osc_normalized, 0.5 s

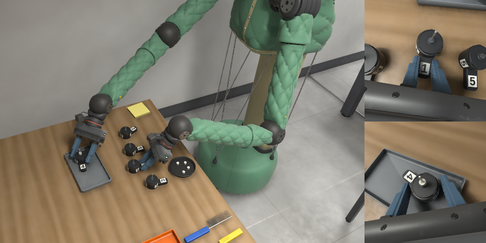R 1020 388 826, 53 56 -64, 72 -69 0, 55. L 809 489 817, 64 -4 -77, -5 -100 0, 21. Camera 1072 1335 1829, -32 -67 -66, -93 37 7

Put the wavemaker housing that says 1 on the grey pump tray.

[-0.002, 0.001, 0.102, -0.003, 0.002, 0.015, 0.01, 0.003, 0.012, 0.088, -0.003, 0.003, -0.014, 1.00]
